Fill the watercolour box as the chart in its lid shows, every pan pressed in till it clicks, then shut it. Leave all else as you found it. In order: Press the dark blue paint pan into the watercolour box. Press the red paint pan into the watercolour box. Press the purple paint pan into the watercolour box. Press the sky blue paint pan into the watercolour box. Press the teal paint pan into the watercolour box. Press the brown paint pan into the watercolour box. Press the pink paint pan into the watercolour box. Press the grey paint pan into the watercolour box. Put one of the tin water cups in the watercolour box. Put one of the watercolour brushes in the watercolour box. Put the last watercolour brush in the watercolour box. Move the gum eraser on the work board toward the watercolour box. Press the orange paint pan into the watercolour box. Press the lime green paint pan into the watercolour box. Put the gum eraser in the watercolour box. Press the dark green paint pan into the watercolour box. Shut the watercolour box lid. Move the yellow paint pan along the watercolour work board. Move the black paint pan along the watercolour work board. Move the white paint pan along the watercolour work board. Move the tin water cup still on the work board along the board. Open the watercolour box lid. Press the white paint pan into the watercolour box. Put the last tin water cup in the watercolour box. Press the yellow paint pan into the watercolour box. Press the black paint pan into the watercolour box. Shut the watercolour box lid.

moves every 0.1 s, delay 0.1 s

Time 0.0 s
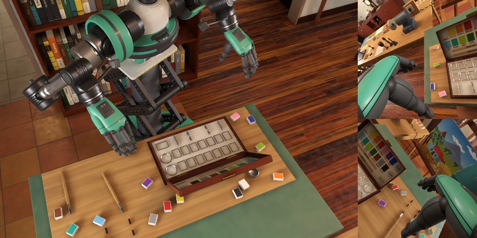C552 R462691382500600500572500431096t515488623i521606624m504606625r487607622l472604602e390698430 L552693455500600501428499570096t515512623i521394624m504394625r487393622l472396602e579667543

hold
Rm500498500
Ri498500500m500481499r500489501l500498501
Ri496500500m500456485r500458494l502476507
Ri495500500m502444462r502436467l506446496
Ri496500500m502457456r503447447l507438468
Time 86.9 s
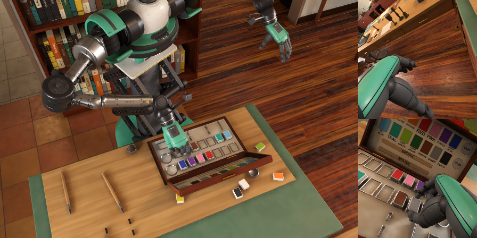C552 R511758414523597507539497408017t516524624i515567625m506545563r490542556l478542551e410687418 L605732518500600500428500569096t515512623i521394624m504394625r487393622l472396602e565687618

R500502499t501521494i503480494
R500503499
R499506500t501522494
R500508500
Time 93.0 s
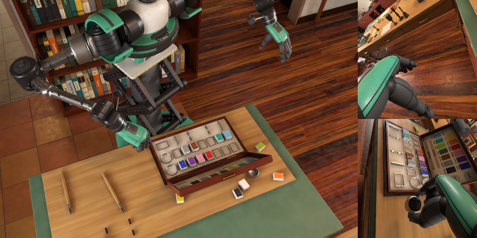C552 R474746407500600501598500478018t515523624i515568625m506544568r490540561l479540555e375697447 L605732518500600500428500569096t515512623i521394624m504394625r487393622l472396602e565687618

R544500474499509500500m500500497r500500497l500501498
R544502475499508499500
R541509477499508499500m500500497r500501498l500501498
R536516479500507499500
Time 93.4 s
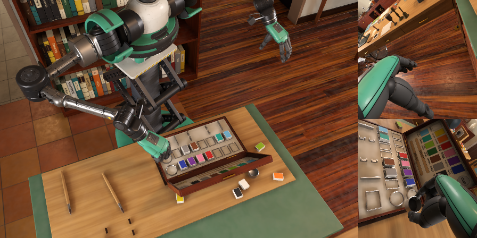C552 R492747397500600501594500467018t515523624i515568625m506544565r491540558l479541553e390689430 L605732518500600500428500569096t515512623i521394624m504394625r487393622l472396602e565687618

R523520486499505500500
R510519494m500501498r499501499l500501499
R502512499
hold
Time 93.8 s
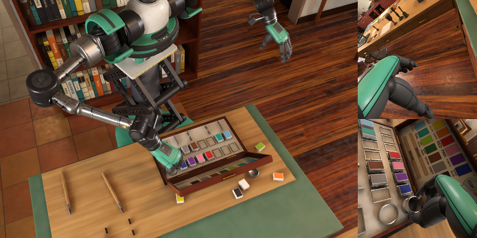C552 R499754393500600500593501463018t515523624i515568625m506545563r490541557l478542552e397688425 L606732518500600500428500569096t515512623i521394624m504394625r487393622l472396602e565687618

Rr500502499
hold
hold
R500501498502500500500
R500502497504500501500
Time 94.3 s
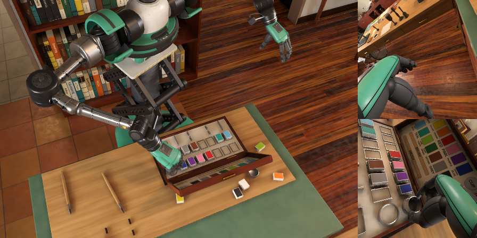C552 R499754393500600500593500463018t515523624i515568625m506545562r490543556l478542551e397688425 L606732518500600500428500569096t515512623i521394624m504394625r487393622l472396602e565687618

R501503498
R501504499
R500504500
R500503500
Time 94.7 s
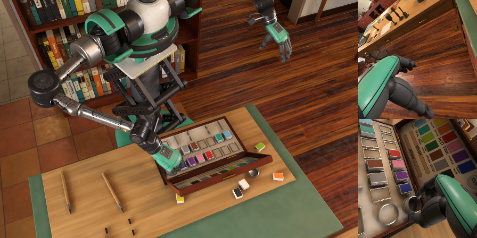C552 R499756392499600504593502463018t515523624i515568625m506545562r490543556l478542551e398687424 L606732518500600500428500569096t515512623i521394624m504394625r487393622l472396602e565687618

R500503500
R500503500
R499504500
R499504500
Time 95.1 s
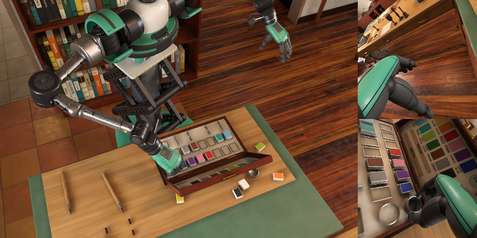C552 R499757392499600504593502463018t515523624i515568625m506545562r490543556l478542551e399688424 L605732518500600500428500569096t515512623i521394624m504394625r487393622l472396602e565687618

R499505500
R500499500
hold
R500500500
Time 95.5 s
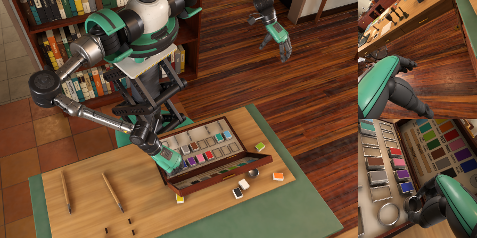C552 R499757392499600503593502463018t515523624i515567625m506545562r490543556l478542551e399688424 L605732518500600500428500569096t515512623i521394624m504394625r487393622l472396602e565687618

hold
hold
hold
R499500500t501509498i501492498
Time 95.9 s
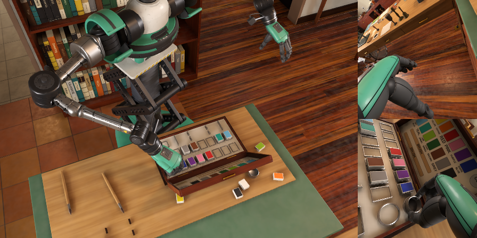C552 R499757392499600503593502463018t515523624i515567625m506545562r490543556l478542551e399688424 L605732518500600500428500569096t515512623i521394624m504394625r487393622l472396602e565687618

R499499500t500501500i500499500
Rt500499500i500501500
R500498500t500498500i500501500
Rt500498500i500502500
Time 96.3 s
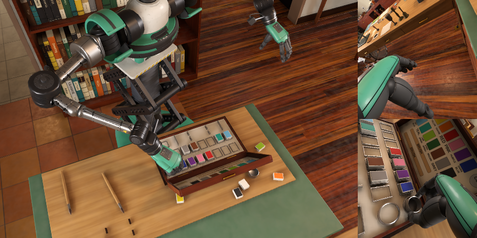C552 R499757392499600504593502463021t514521625i515569625m506545562r490543556l478542551e398688424 L605732518500600500428500569096t515512623i521394624m504394625r487393622l472396602e565687618

R500497500t500498500i500502500
R500492501t500495500i500507500m500499504r500499502l500499501
R500486502t500496500m500498507r500499504l501498505
R497477508m500498508r500497505l500499504
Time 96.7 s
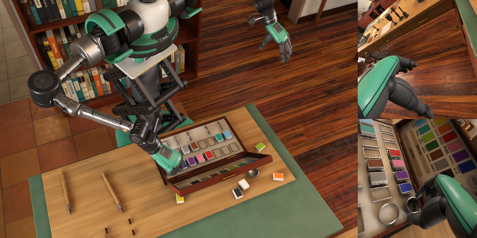C552 R499754393499600504593502463027t514517625i515575625m506544566r490542558l478541553e398687424 L605732518500600500428500569096t515512623i521394624m504394625r487393622l472396602e565687618

R494471514m500500506r500498506l501498504
R494474514t501500500m500501505r500500504l501498503
R495483510r500501504l501499503
R498492505r500500502
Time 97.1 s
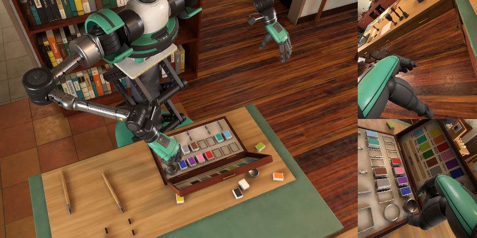C552 R496744398499600503593502463029t515516625i515577625m506544573r490541564l479538558e393688428 L605732518500600500428500569096t515512623i521394624m504394625r487393622l472396602e565687618

Rm500500501r500500502
Rr500499501l500500501
Rl500500501
hold
Rt500497501i500505501
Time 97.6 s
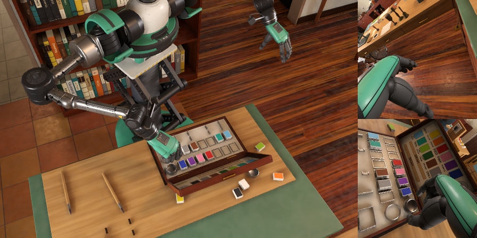C552 R496743398499600503593502463029t515516625i515577625m506544574r490540566l479539559e393688428 L605732518500600500428500569096t515512623i521394624m504394625r487393622l472396602e565687618

Rt500489501i500514501
Rt500479500i500523500
Rt500476498i500523498
Rt500481497i501515497
Rt500490498
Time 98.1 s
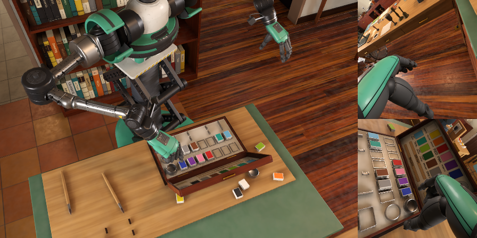C552 R496744398499600504593502463064t515494625i515602625m506544574r490540566l479539559e393688428 L605732518500600500428500569096t515512623i521394624m504394625r487393622l472396602e565687618

hold
hold
R491500498500498500500t500506501i499498500
R482500495500496500500t500512501i499492500
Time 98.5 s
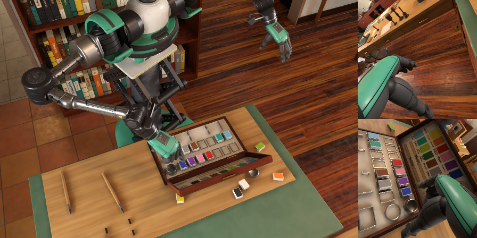C552 R495744398499600503593502464068t515489623i515601625m506544574r490540566l479539559e392688428 L606732518500600500428500569096t515512623i521394624m504394625r487393622l472396602e565687618

R470499491500493500500t500513501i500489500
R463499489500491500500t500511499
R457500488500490500500t500511493i500491491
R455501487500489500500t500513485i500489484e481512522
